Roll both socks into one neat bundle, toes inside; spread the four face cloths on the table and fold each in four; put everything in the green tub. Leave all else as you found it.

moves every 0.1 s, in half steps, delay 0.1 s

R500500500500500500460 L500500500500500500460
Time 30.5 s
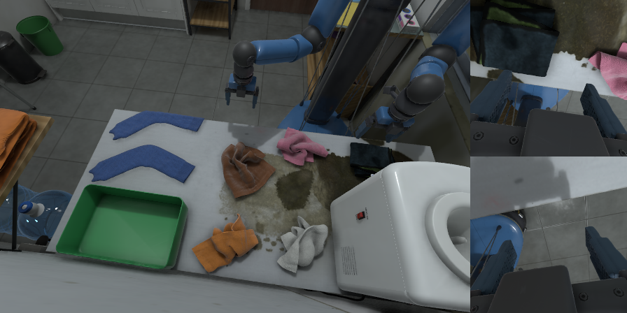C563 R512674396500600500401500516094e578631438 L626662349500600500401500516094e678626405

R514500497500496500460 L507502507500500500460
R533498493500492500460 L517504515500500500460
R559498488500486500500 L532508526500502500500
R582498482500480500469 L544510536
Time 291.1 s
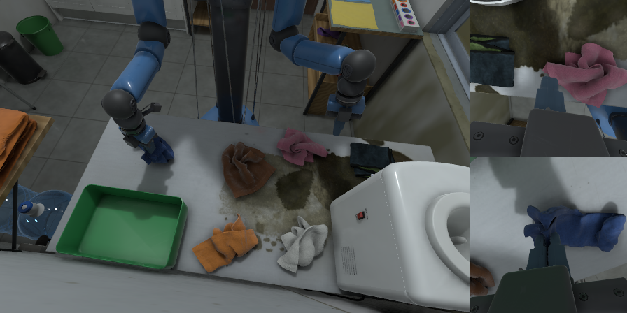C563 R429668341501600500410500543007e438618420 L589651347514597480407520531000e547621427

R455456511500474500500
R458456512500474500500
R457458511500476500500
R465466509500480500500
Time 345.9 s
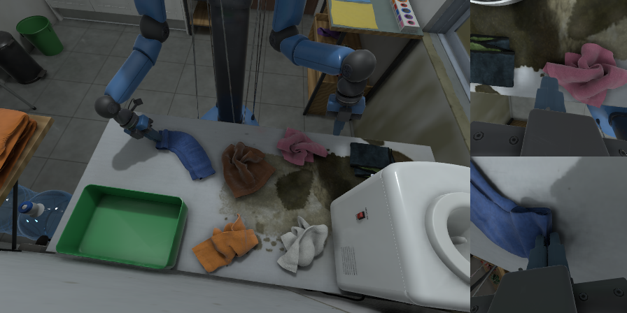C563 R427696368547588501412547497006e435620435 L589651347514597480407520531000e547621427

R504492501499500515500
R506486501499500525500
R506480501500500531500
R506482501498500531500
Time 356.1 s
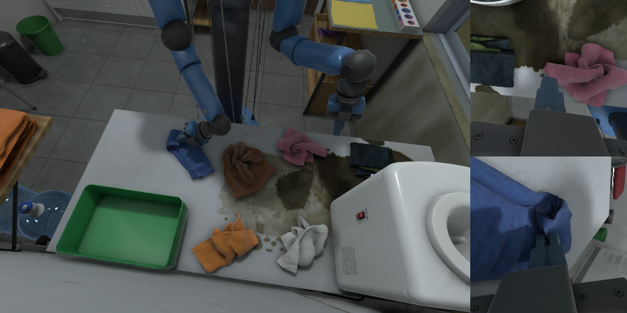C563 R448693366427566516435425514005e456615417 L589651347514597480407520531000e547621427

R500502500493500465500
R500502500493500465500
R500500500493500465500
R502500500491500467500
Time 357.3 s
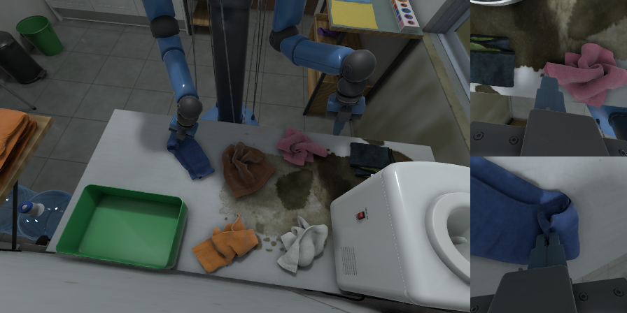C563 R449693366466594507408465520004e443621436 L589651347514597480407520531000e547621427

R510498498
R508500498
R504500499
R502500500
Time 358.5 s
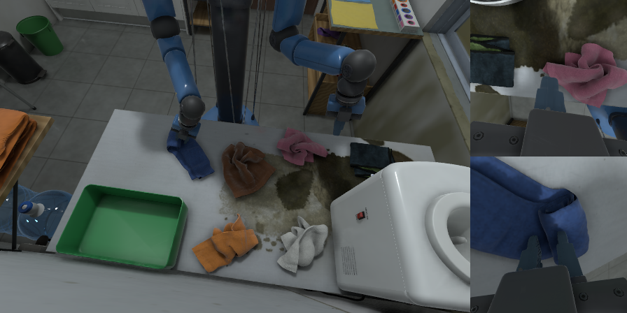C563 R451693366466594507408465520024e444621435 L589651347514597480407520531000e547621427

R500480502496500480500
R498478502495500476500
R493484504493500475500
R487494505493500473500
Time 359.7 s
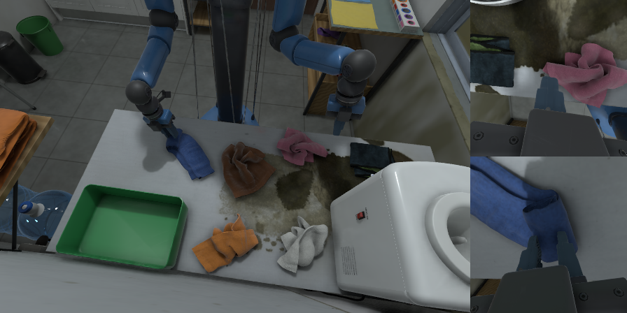C563 R442688368527596494406527521024e441621449 L589651347514597480407520531000e547621427

R480498502495500474500
R486498503497500482500
R495500503498500492500
R498500500500500498500
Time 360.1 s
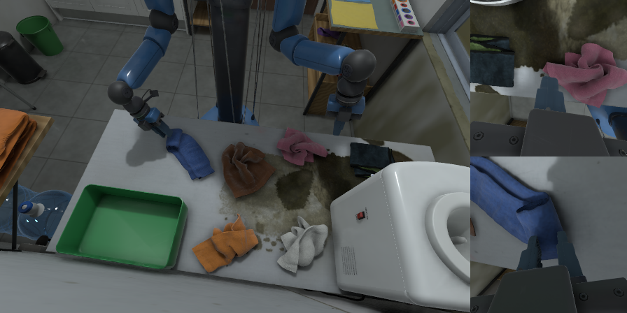C563 R437688368545589489413546520024e441621447 L589651347514597480407520531000e547621427

hold
hold
R500506500500494498504
R498512500499488496500
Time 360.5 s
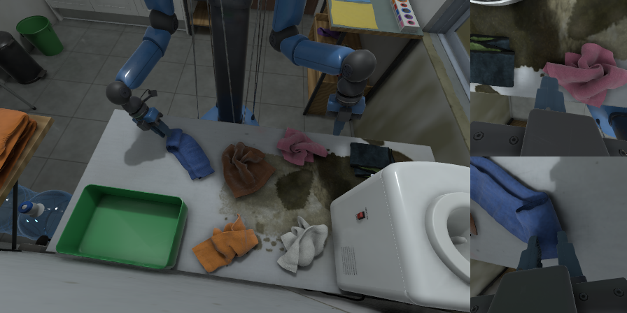C563 R437688368546588489414547519024e441621447 L589651347514597480407520531000e547621427

R498516500499486496500
R500518500499488496500
R502520502500492498500
R502518500
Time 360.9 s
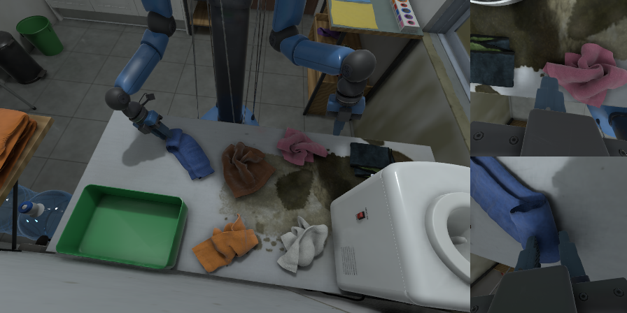C563 R437692368549587493414550511028e439621444 L589651347514597480407520531000e547621427

R502512500
R500508500
hold
R500502502
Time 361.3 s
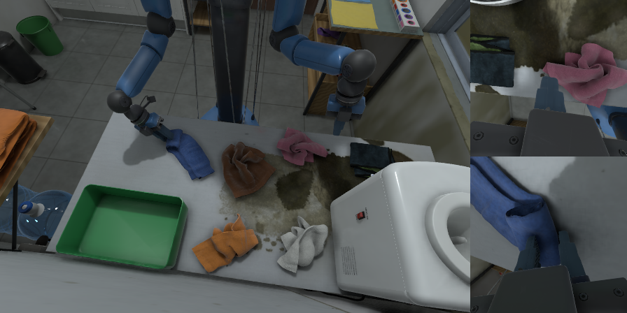C563 R437695368549587494414550510029e439621443 L589651347514597480407520531000e547621427

hold
hold
R500500500
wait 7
R502500500500500500490
R506500499500500500490
R508500498500500500490
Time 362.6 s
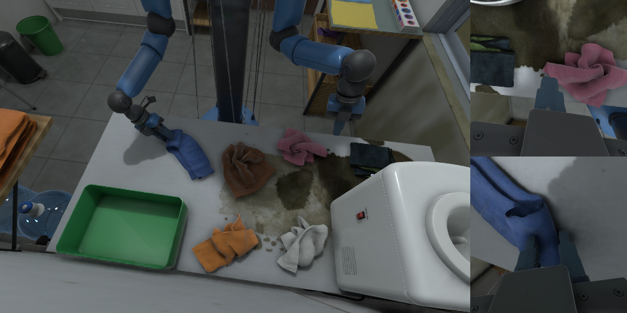C563 R437695368549587494414550510028e439621443 L589651347514597480407520531000e547621427

R510500500
R508500500500500500491
R506500499500500500491
R504500499500500500495
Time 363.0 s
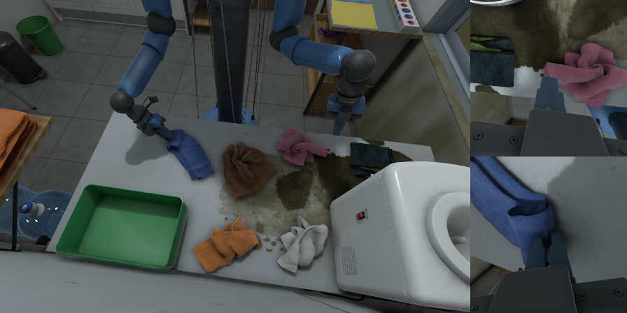C563 R439695368549587494414550510010e439621443 L589651347514597480407520531000e547621427

R500500500500500500495
R500500500500500500495
hold
hold
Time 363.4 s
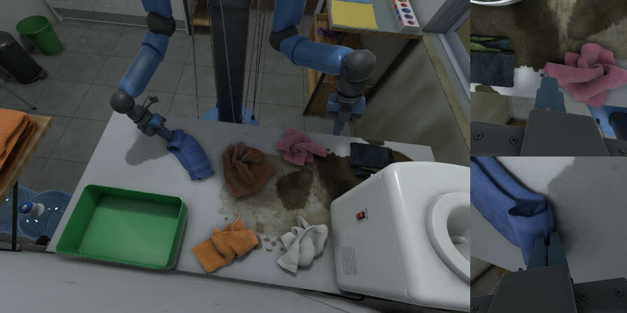C563 R440695368549587494414550510006e439621443 L589651347514597480407520531000e547621427

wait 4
R502496498502502508500
R504492497503504516500
R507488495503506524500
R509486494504508532500
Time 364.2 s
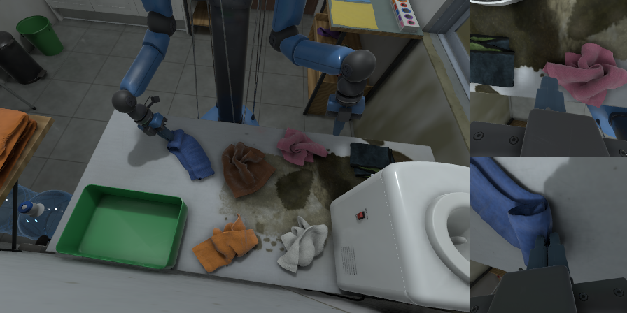C563 R440694368542591494410542513006e440621445 L589651347515597480407520531000e547621427

R509486494505508534500
R509486492507508533500
R509488494509508533500
R507490495509508535500
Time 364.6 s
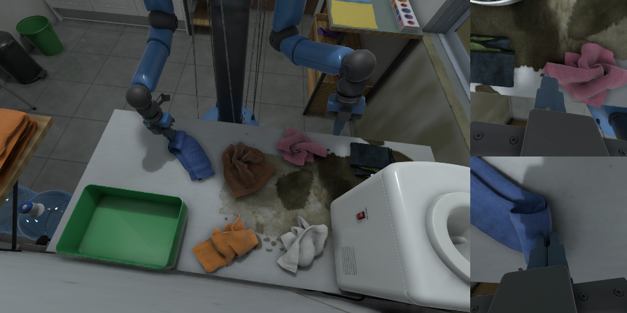C563 R442691366520598496404521519006e440621447 L589651347514597480407520531000e547621427

R507492495509508535500
R507492495509508533500
R507492496511508533500
R509492494511508535500
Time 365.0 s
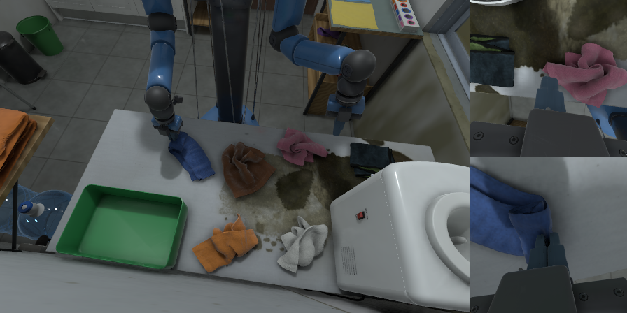C563 R444689365494600502404494526006e440621443 L589651347515597480407520531000e547621427

R509492496509508535500
R509490496509508533500
R509492496511508533500
R509494494512508532490
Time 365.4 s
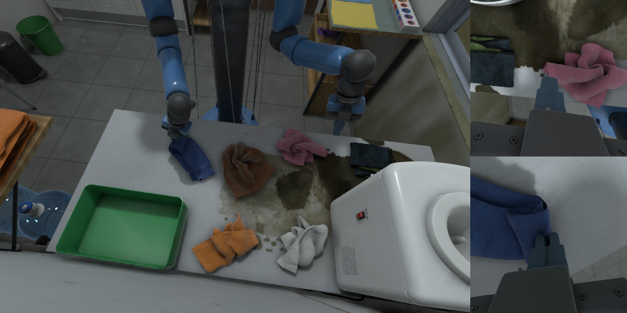C563 R446688364469595511410467530005e443620434 L589651347515597480407520531000e547621427

R509496494512510532500
R511496494512510532500
R511498494514510532500
R511498494514510532500
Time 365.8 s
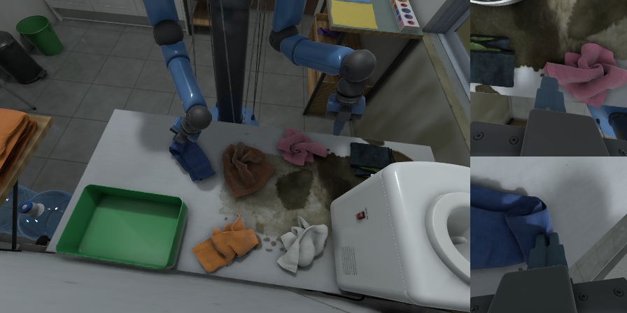C563 R448687363448583522424444532005e450617422 L589651347515597480407520531000e547621427

R511498494512508530500
R511498494512508528500
R515498491505512513500
R522502487497516495500
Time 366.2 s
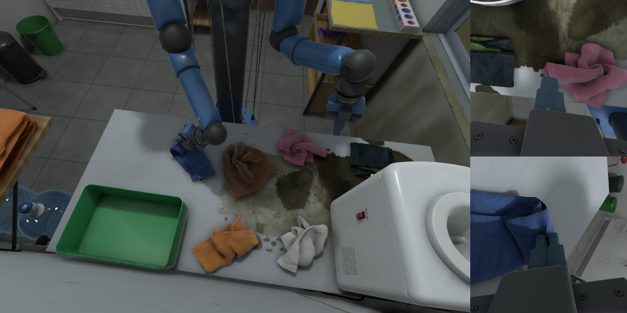C563 R450686361432565534442424530005e460609404 L589651347515597480407520531000e547621427

R526508487493518483500
R527508484488520482500
R527506484489520484500
R527508484489518484500
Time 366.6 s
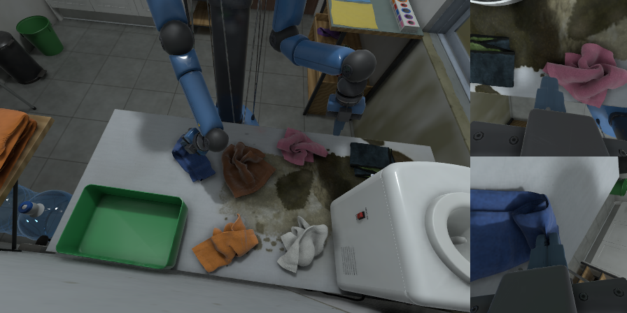C563 R456687358443572539441431541005e461605399 L589651347514597480407520531000e547621427

R527508482486518482500
R529508482486520482500
R529510484484520483500
R527512482482520483500
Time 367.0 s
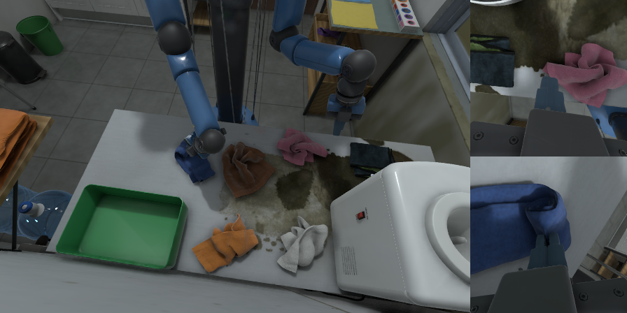C563 R462689354458582538440443556005e459605398 L589651347514597480407520531000e547621427

R522512486483518485500
R518508488485514487500
R511506494492508491500
hold
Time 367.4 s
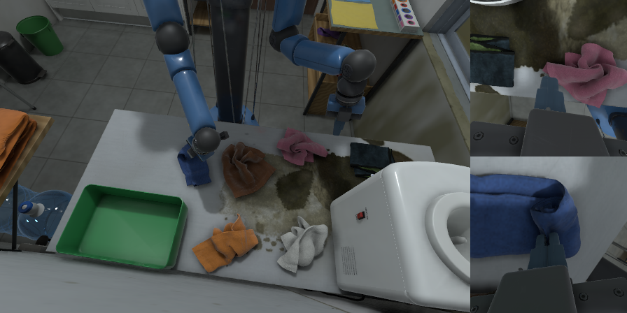C563 R467692351473591532443458571005e457608401 L589651347514597480407520531000e547621427

hold
hold
hold
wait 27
R500502500493500495500
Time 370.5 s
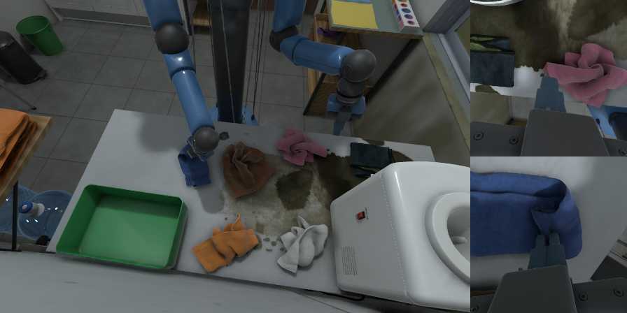C563 R467692350474591532443459571005e457608401 L589651347514597480407520531000e547621427

R500504500486500491500
R498504502486500489500
R498502500487500488500
R500502500493500493500
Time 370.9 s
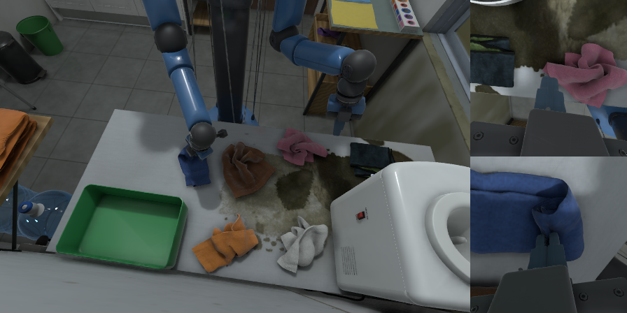C563 R467692350479595525441468574005e454612407 L589651347514597480407520531000e547621427

hold
hold
hold
hold
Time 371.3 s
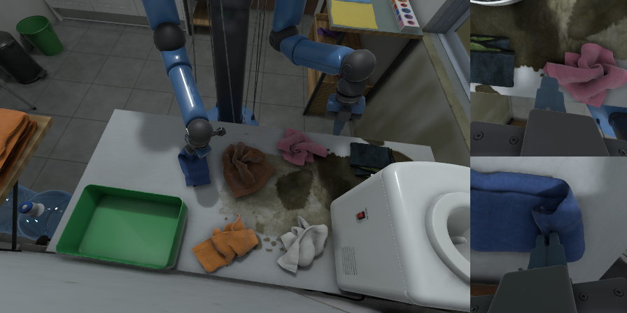C563 R467692350482596522440472575005e453613410 L589651347514597480407520531000e547621427

hold
R498500500498500498500
R500500500
hold
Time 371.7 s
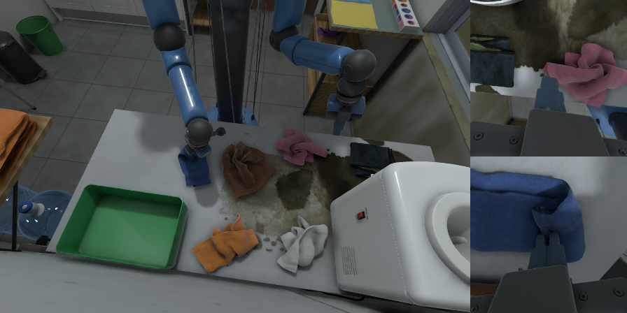C563 R467692350482596521440473575005e452613410 L589651347514597480407520531000e547621427

hold
R502498500500500500520
R502494498
R505494493
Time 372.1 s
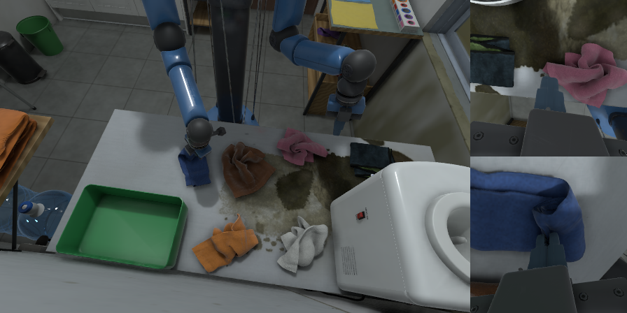C563 R468692350482596521439473575005e452613410 L589651347514597480407520531000e547621427

R507498493
R505500495
R503500495
hold
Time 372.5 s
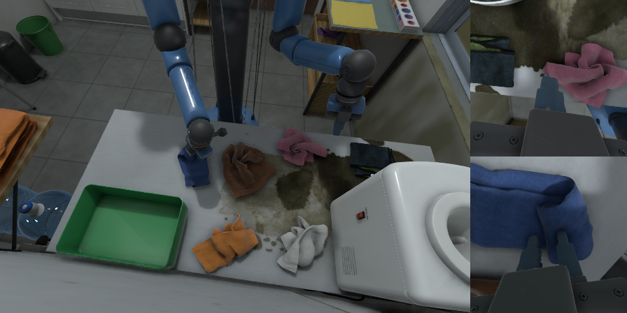C563 R469692349482596521439473575025e453613409 L589651347514597480407520531000e547621427

hold
hold
R500494500498500498506
R500486500493500495500
R500480502490500490500
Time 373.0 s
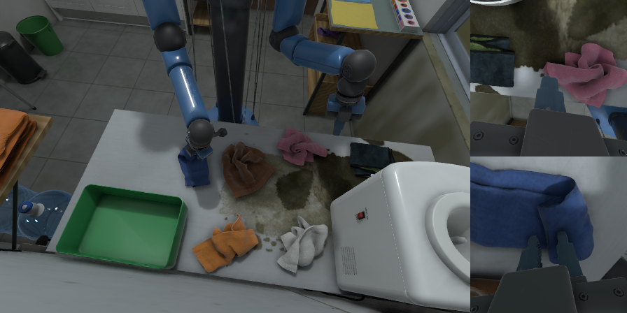C563 R469691348483596520439474575025e453613409 L589651347514597480407520531000e547621427

R498476502487500488500
R493480505483500487500
R490488512481500485500
R487496517478500482500
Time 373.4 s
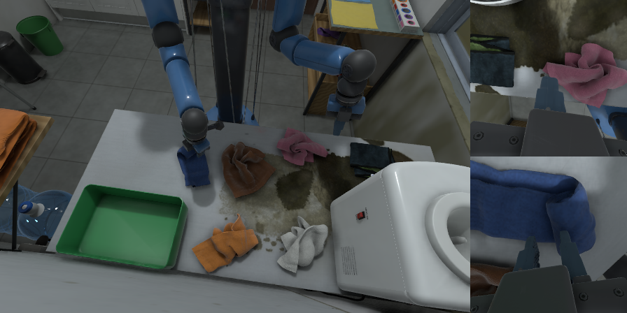C563 R468687349491599510438486577031e449617418 L589651347514597480407520531000e547621427

R485500519475498478500
R482500522473498477500
R480500522473498477500
R480500524473498479500
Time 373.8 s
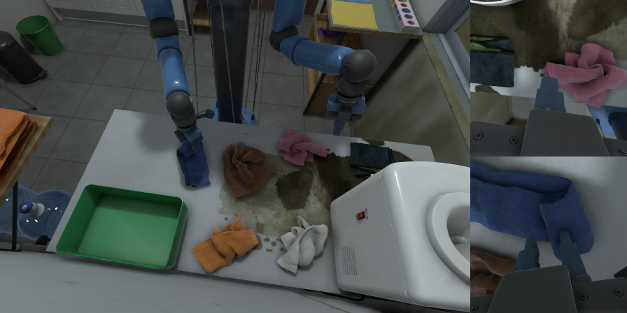C563 R465686353507599492437510577031e442621435 L589651347514597480407520531000e547621427

R480500524473498479500
R480498524473498477500
R482498522475498478500
R485498517480498483500
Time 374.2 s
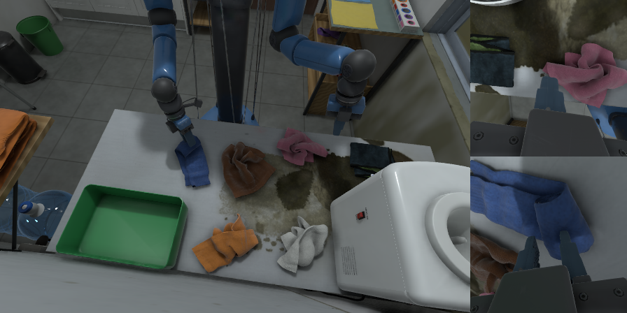C563 R461686359524593472439536571031e439621454 L589651347514597480407520531000e547621427

R488498513486500489500
R495500507491500494500
hold
hold
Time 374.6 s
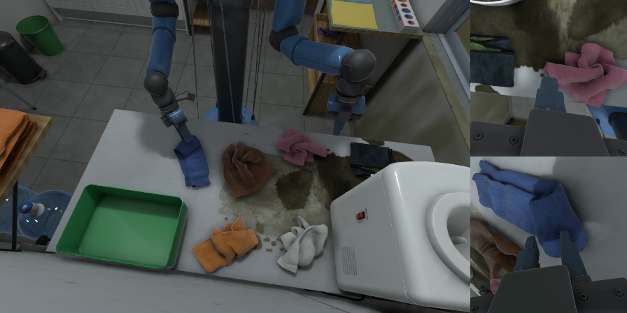C563 R458686361532587462443550565031e440620462 L589651347514597480407520531000e547621427

hold
hold
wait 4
R503500493507502503512
R505498483512506508500
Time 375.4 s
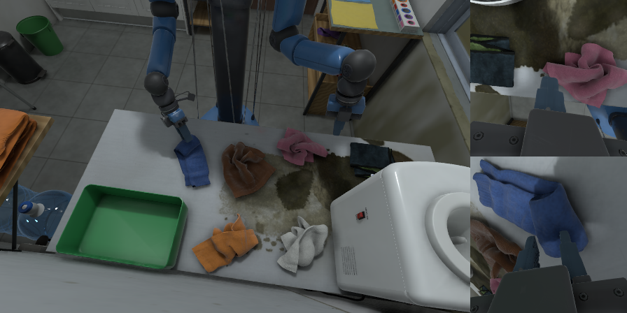C563 R458686361532587462443550565031e440620462 L589651347514597480407520531000e547621427

R509496472517508513500
R511496465522510516500
R513494461522512518500
R513496463524512518500
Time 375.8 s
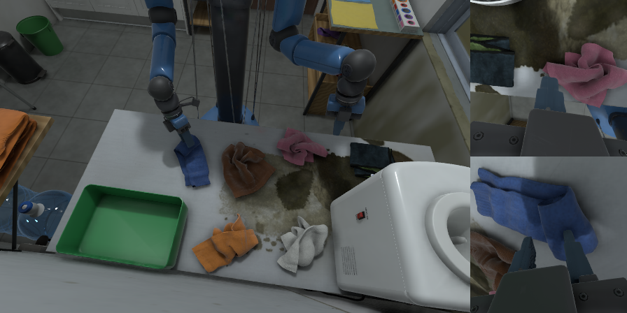C563 R460685356522593471443536574043e439621452 L589651347515597480407520531000e547621427

R514500458524514516500
R515504452521516514500
R516510446521518512500
R515516444520520508500
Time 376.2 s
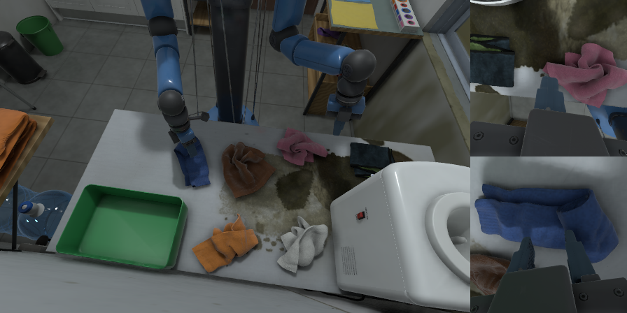C563 R464686345507599488450514585043e444619427 L589651347515597480407520531000e547621427

R517520444518520509500
R517520444518520507500
R516518446516518507500
R513518451514518507500
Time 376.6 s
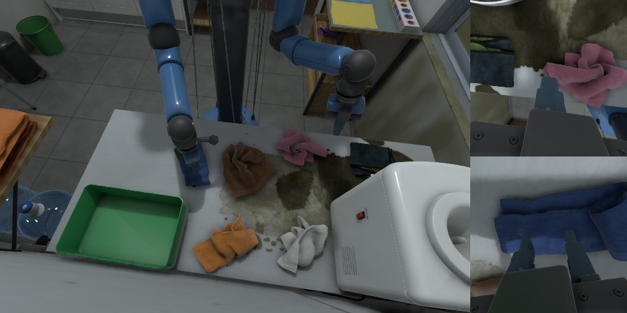C563 R467690334501600500462500592043e448613410 L589651347515597480407520531000e547621427

R512514459511516506500
R510512467511512504500
R506508480507508503500
hold
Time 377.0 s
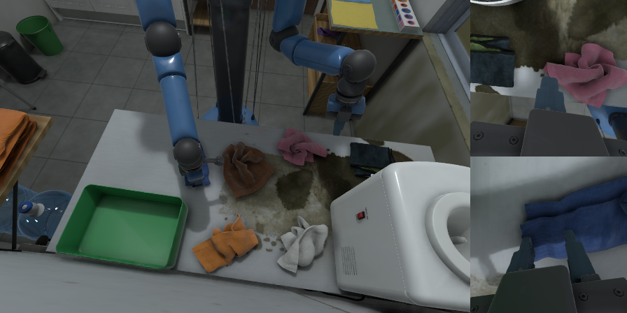C563 R470693323497599511474489596043e455596385 L589651347515597480407520531000e547621427

hold
hold
hold
hold
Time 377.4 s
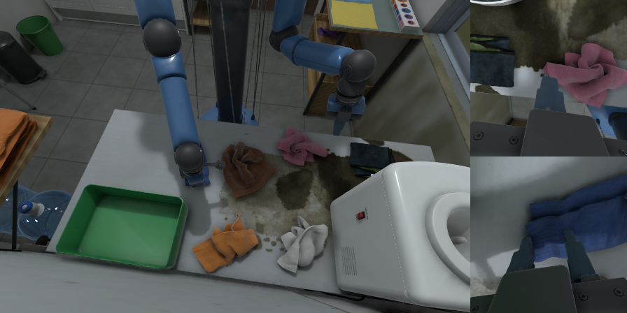C563 R470693323497599511475488596043e455596385 L589651347514597480407520531000e547621427

R500504500
R500508500
R500510500498500498500
R500512500496500499500
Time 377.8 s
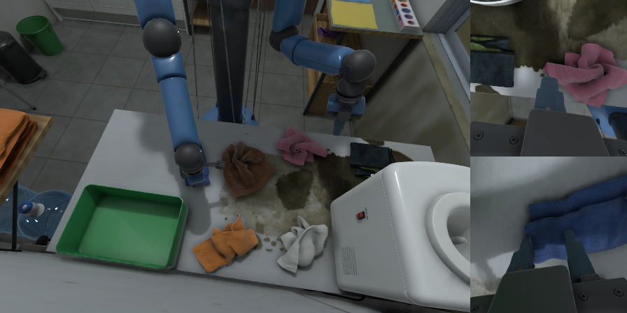C563 R470694323497599511475488596043e455595384 L589651347514597480407520531000e547621427

R500516500494500499500
R502516500496500499500
R500512500498500498500
R500508498498500498500
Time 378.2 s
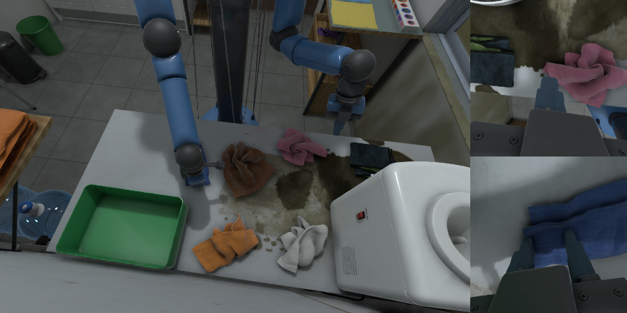C563 R470698323497600508475492596043e455595383 L589651347515597480407520531000e547621427

hold
hold
hold
hold
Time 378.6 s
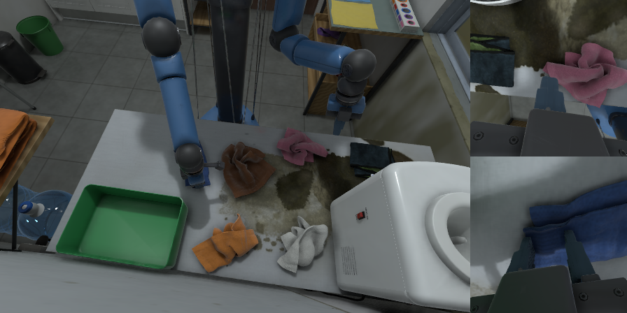C563 R470698323498600506475494597042e455595383 L589651347514597480407520531000e547621427

R499504504500500502490
R498504509500500502490
R496504513502500500490
R495504517
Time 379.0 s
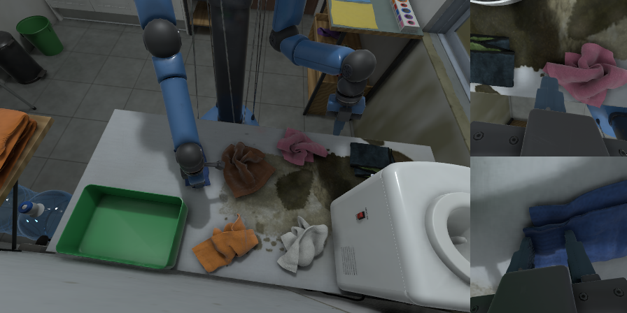C563 R470698323498600506475494597043e455598386 L589651347514597480407520531000e547621427

R496504519
R495502517500500500490
R495502515500500500490
R496504511502500502490
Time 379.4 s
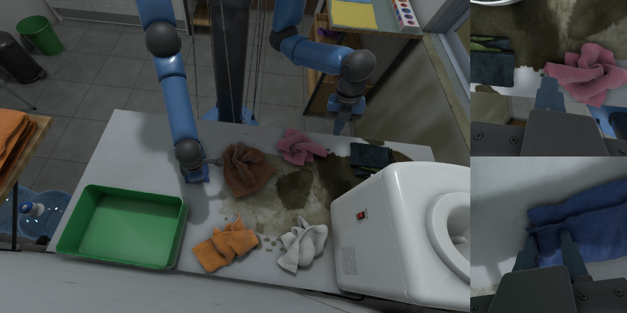C563 R469698326498600506475494597032e453602391 L589651347514597480407520531000e547621427

R499502506502500502490
hold
R498502502500500500490
R498502502500500500490
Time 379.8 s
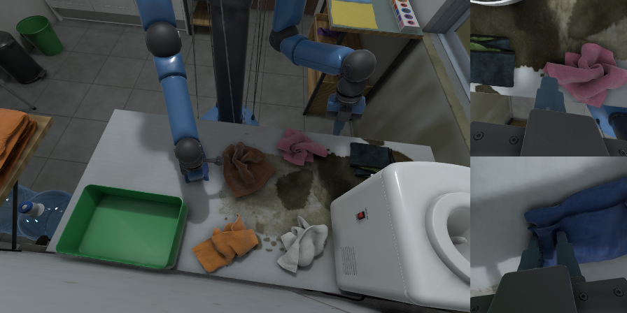C563 R469698327498600506475493596014e453603392 L589651347514597480407520531000e547621427

R498504502500500500493
R500504502500500500493
R500502502502500500493
hold
R498504500500500500500
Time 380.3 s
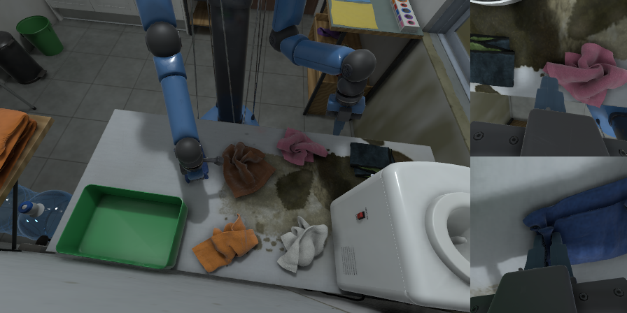C563 R469698327498600506475493596008e453603392 L589651347514597480407520531000e547621427

hold
hold
hold
hold
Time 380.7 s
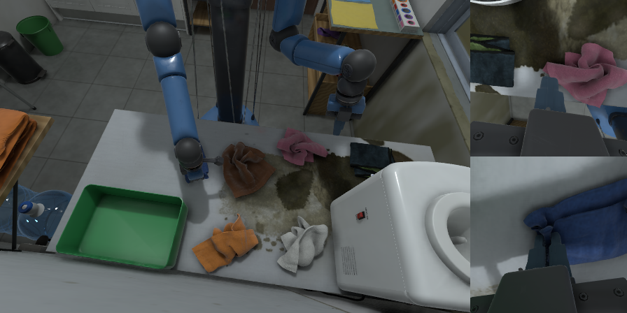C563 R469698327498600506475493597008e453603392 L589651347514597480407520531000e547621427

R497496505500496500500
R494488509500492500500
R491478516500488500500
R490470520500486500500
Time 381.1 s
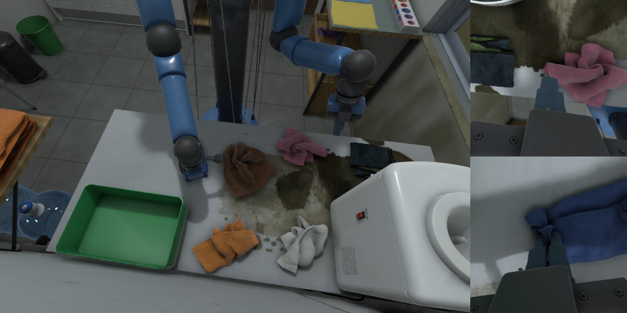C563 R468696328498600506471493595008e452605395 L589651347514597480407520531000e547621427

R489468525498484500500
R489470525498482498500
R489472527498482498500
R491472526495482497500
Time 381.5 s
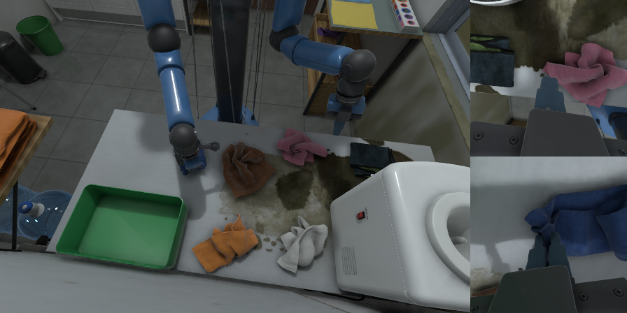C563 R466690333498600504459495591008e450611405 L589651347514597480407520531000e547621427

R491474528495480497500
R489474529496480499500
R489476529495480497500
R489476529495480497500
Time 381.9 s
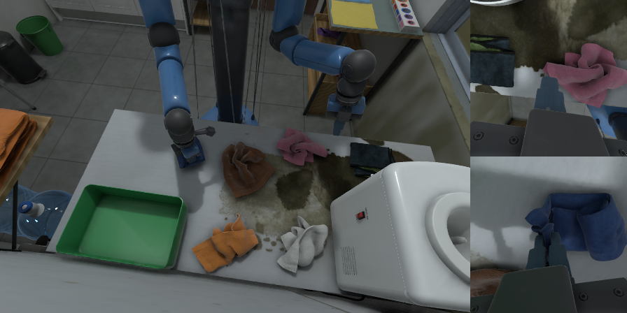C563 R464684340499600500446499584008e447616416 L589651347514597480407520531000e547621427

R487476529495482497500
R487476527495482495500
R487478527495482495500
R487478527495482495500
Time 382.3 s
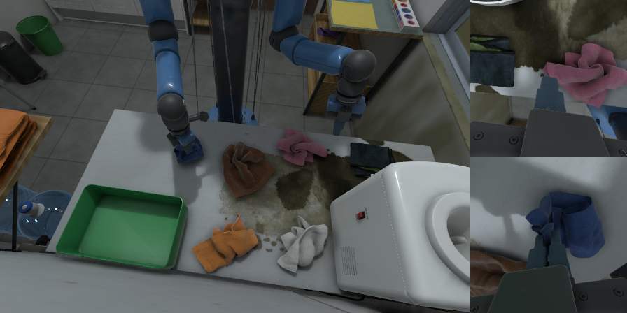C563 R461678346503600496434505575008e444619425 L589651347514597480407520531000e547621427

R490482522495484497500
R495488515497490496500
R498494509500494498500
R498498502500498500500
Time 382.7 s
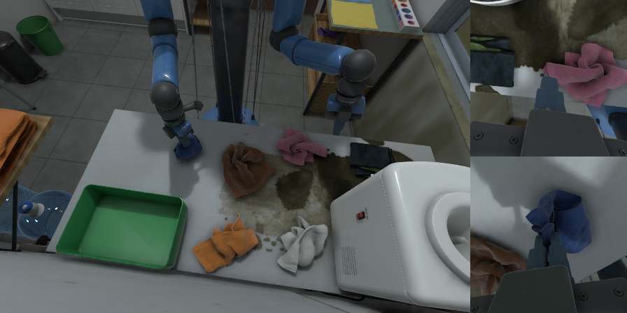C563 R459675350506600494427509568008e442620433 L589651347514597480407520531000e547621427

hold
hold
hold
R497500505498498498500
R492500512497496496500
